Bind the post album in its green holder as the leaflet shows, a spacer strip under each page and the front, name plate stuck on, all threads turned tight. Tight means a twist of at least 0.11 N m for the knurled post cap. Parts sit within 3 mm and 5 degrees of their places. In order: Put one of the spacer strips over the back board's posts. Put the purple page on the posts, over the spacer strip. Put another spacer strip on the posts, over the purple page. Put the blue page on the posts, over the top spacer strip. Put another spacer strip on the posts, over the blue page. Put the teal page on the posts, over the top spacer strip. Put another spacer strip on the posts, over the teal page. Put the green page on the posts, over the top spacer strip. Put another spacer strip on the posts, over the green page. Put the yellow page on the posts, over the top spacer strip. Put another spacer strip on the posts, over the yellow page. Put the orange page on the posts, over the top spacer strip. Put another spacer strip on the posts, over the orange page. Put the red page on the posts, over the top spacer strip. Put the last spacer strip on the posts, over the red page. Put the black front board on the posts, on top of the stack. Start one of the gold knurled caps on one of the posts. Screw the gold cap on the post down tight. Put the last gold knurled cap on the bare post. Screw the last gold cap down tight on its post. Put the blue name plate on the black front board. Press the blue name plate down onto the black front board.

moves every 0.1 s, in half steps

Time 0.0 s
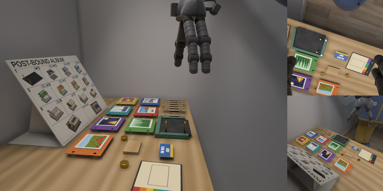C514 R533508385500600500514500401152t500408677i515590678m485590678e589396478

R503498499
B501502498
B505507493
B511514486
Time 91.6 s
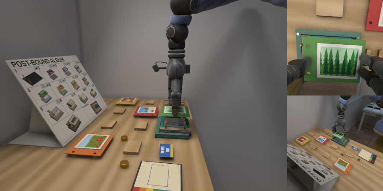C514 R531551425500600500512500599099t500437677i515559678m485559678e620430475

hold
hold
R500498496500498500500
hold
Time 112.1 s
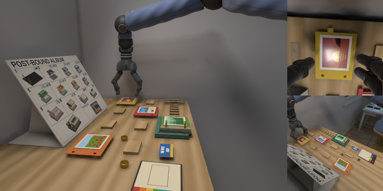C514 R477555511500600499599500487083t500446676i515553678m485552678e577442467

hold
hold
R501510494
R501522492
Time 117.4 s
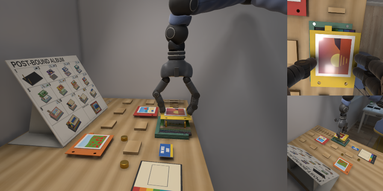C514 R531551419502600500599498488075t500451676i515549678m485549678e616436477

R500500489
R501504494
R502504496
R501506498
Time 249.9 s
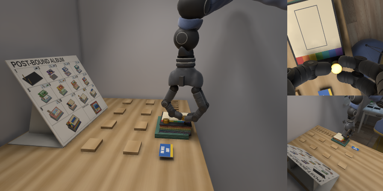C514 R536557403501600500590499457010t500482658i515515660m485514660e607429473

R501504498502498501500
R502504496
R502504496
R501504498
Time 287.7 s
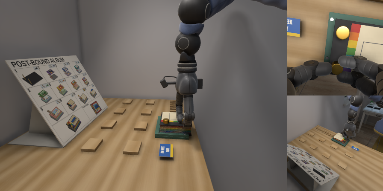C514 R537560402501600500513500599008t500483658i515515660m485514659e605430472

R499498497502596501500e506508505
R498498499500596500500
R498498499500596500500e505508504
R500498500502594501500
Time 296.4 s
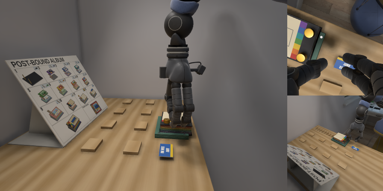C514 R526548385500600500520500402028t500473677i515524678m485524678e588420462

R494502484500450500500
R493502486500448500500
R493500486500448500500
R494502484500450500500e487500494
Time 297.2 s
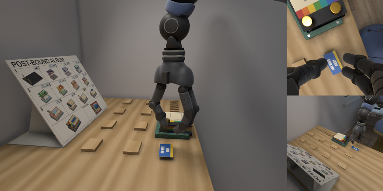C514 R522551379500600500585500447029t500473677i515525678m485525678e581419458

R492506483499452502500e486504496
R492506483500454500500
R492506483500458500500
R491508485500464500500
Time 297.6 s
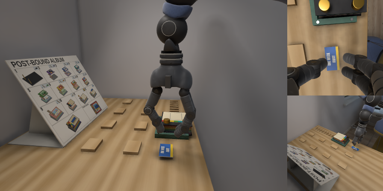C514 R520553376500600500597500477029t500473677i515525678m485525678e576419456

R493508486500474500500
R493510486500484500500
R493512486
R494510489499498502500
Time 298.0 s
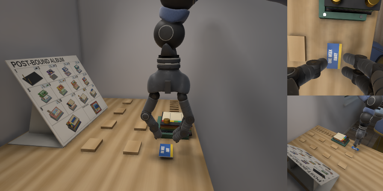C514 R519555374500600500599500488029t500473677i515525678m485525678e572421455

R499504493
hold
hold
hold
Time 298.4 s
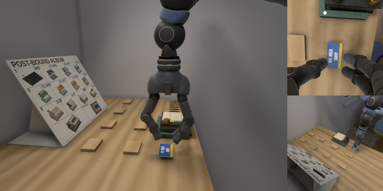C514 R518556373499600500599501488029t500473677i515525678m485525678e571421455

R501510498e495504496
R500522500503500499500e487512499
R500526500e487522505
R500526500e490524509
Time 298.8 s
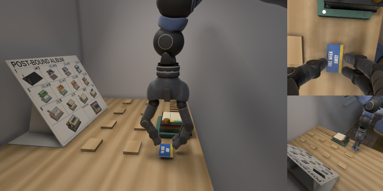C514 R518561374500600501599500488029t500473677i515525678m485525678e569423454

R501522498e492520507
R502516496e495514506
R502508496500500500500
hold
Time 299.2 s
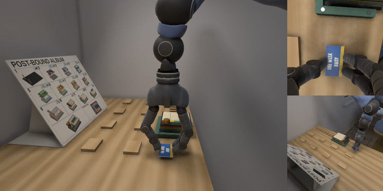C514 R518564373500600500599500488029t500473677i515525678m485525678e567426454

hold
hold
Rt500505500i500495500m500496500
hold
Rt500505500i500495500m500496500
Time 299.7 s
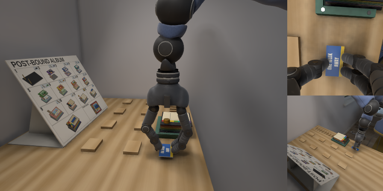C514 R518564374500600500599500488022t500477677i515521678m485522678e567426455

Rt500505500i500495500m500496500
Rm500496500
Rt500503499i500498500m500499500
Rt500504498i500497499m500497499
hold
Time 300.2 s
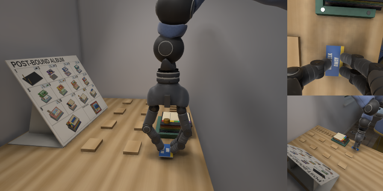C514 R518564374500600500599500488015t500481676i515519678m485519678e567426455

Rt500504499i500496499m500496499
R499496497
R499494497
R501492498m500497499
R501490498
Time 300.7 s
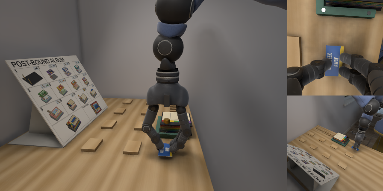C514 R518563374500600500599500488014t500481676i515518678m485518678e567425455

R502486496
R502474496
R502460496
R501446503
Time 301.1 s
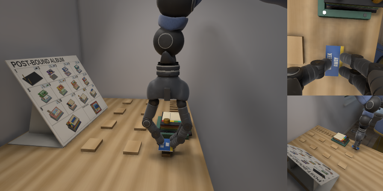C514 R518559374500600500599500488014t500481676i515518678m485518678e570423454

R504436511e548464506
R510440531e564470518
R518452558e583486535
R522470582e593506546
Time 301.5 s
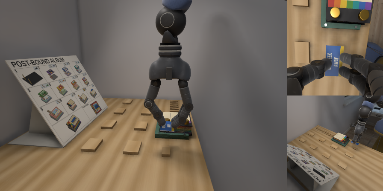C514 R520546381500600500599500488014t500481676i515518678m485518678e583416458

R525486592e592518548
R526496595e590524544
R526498595e589526542
R525500592e582530537
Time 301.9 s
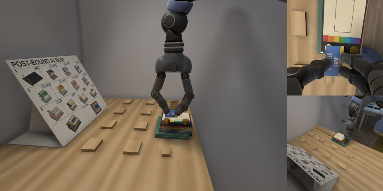C514 R525545402500600500599500488014t500481676i515518678m485518678e603421467

R523504587e573530533
R519512574e558530526
R516520562e545530522
R513526545e529530518
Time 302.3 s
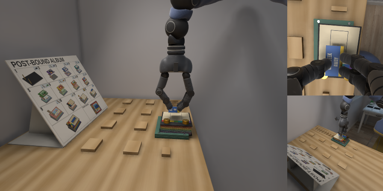C514 R529547417500600500599500488014t500481676i515518678m485518678e617427473

R508526530e518526514
R505520518e510520511
hold
hold
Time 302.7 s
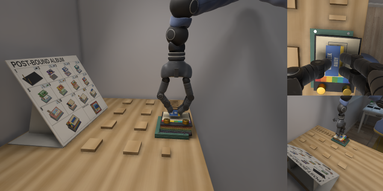C514 R531552424500600500599500488014t500481676i515518678m485518678e619430475

hold
hold
R507502499501500512500
R515508500502502521500
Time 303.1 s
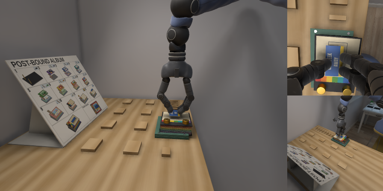C514 R531553424497600501599503488014t500481676i515518678m485518678e621431476

R516510498501502518500
R510508498501502512500
R500504496500500504500
hold
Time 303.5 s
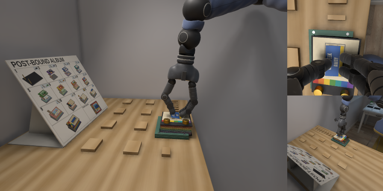C514 R533555424488599501598512487014t500482676i515518678m485518678e629436479

hold
hold
hold
hold
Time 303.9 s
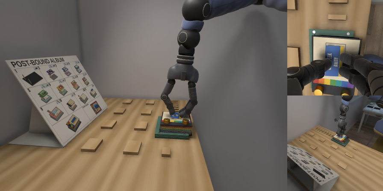C514 R533555424488599501598512487014t500482676i515518678m485518678e629436479

R501498498t500498499i500499500m500501500
Ri500499500m500501500
Ri500501500m500500501
Rt500498500i500501500m500499500
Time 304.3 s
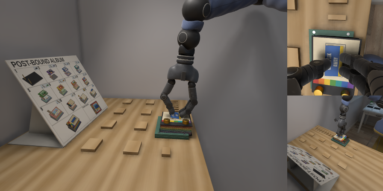C514 R533555424488599501598512487015t500480675i515517678m485519678e629436479

Rt500497500
Rt500496501
Rt500495501
Rt500495501
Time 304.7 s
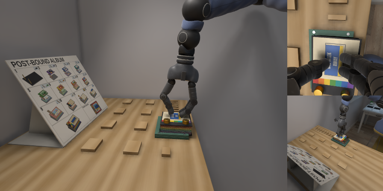C514 R533555424488599501598512487019t500477676i515518678m485518678e629436479

hold
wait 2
Rt500502501
hold
hold
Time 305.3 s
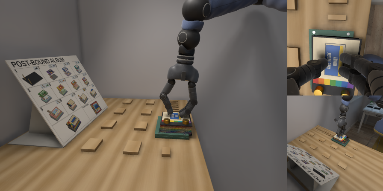C514 R533555424488599501598512487021t500474677i515518678m485518678e629436479

Rt500502501
Rt500502501
hold
Rt500502500
Rt500503500
Rt500503500
Rt500503500
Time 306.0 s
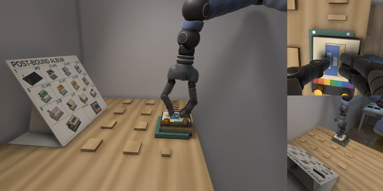C514 R533555424488599501598512487016t500479678i515518678m485518678e629436479

Rt500504500
Rt500504499
Rt500504499
R499498497500500496500t500504499
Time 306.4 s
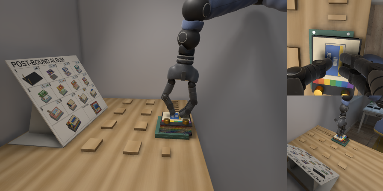C514 R533555424488599501598512487013t500483678i515518678m485518678e629436479

R497498497499500488500t500504499
R495498498499500487500
R496500498499500488500t500502500
R498502499500500491500
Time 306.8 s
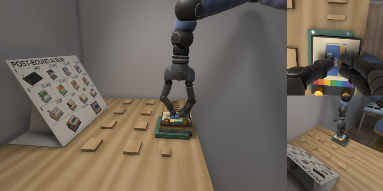C514 R532555424495600500599505487009t500487677i515518678m485518678e623434477

R501506498500500491500t500502500i500499500
R501508498t500501500e486498498
R503510499i500499500e496502500
hold
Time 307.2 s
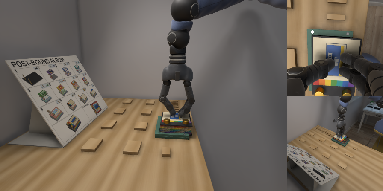C514 R532555424499600500599501487008t500488676i515519678m485519678e620432476

R505510498m500499500
hold
hold
Ri500502500m500502500
hold
hold
Rt500499500i500502499m500502499
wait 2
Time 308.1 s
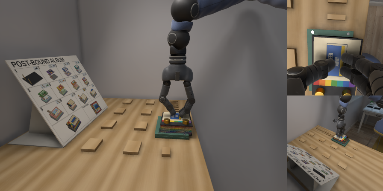C514 R532556424499600500599501487010t500489675i515522678m485522678e620432476

Rt500500501i500503500m500503500
Ri500503501m500503501
Ri500504501m500503501
Rm500503501
Ri500503500
Ri500503500m500503500
Ri500504500
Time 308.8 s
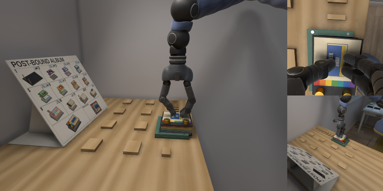C514 R532555424499600500599501487013t500490675i515526678m485525678e620432476

Ri500504501
R503508497500500496500i500504501m500504501
R503508497500500491500i500504501m500504501
R502508496500500489500i500504501
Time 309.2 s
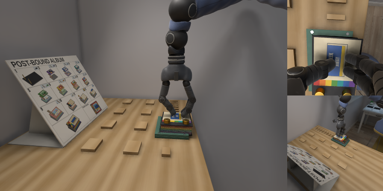C514 R532555424501600499599499487016t500490675i515529679m485528678e618432476

R502508496500500491500t500499500i500503500m500503500
R503508497499500493500i500503500m500503500
R505508498501500494500
Rt500500501i500503500m500503500
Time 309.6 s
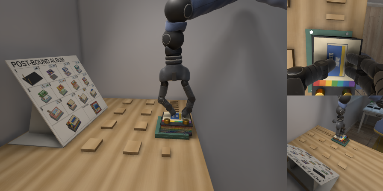C514 R531556424506600499599494487020t500490674i515533679m485531679e615431475

Rt500500501i500503500m500503500
Ri500502500m500503500
R505506498
R505500498
R505494498m500501500
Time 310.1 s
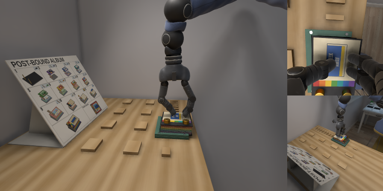C514 R532555424506600499599494487022t500490675i515535679m485535679e614431475

R504484495501500503500
R504474495501500507500
R504470495500500509500i500501500m500501500
R503472497500500509500i500501499
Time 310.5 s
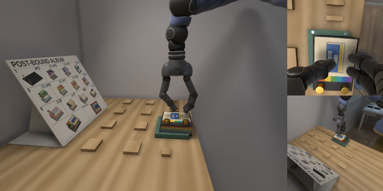C514 R532551424501600499599498487023t500490675i515535679m485535679e619430475

R502484496502500505500
Ri500501499m500501499
R499498497
hold
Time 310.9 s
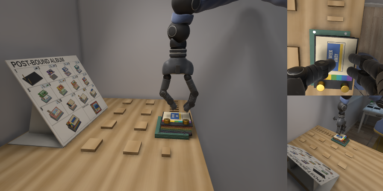C514 R532550424500600500599500487024t500490675i515536678m485536678e621430475

R501494498t500482502i500492500m500492500e506498501
R501478498t500472501i500501500m500501500e512492499
R502460496t500469501i500510500m500510500e517486497
R510444493t500477500m500513500e527482494
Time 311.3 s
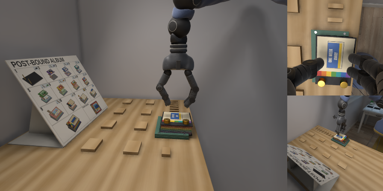C514 R533544424500600500599500487054t500462677i515539678m485539678e623428475

R518434488e534480493
R530434483e540482494
R538438478e544484495
R541442477e545486496
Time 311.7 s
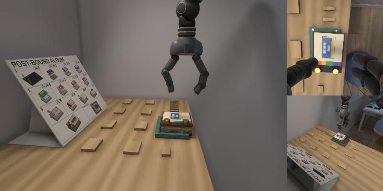C514 R539531421499600500599501487069t500453677i515545678m485545678e631423473

R541446477e544488495
R536454479e538492497
R530464483e529496498
R516480489e518498499
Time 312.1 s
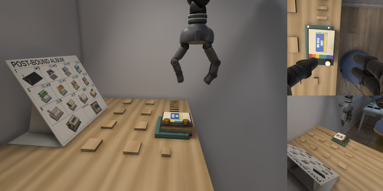C514 R546523418499600500599501487069t500453677i515545678m485545678e639420471

hold
hold
hold
R502496496
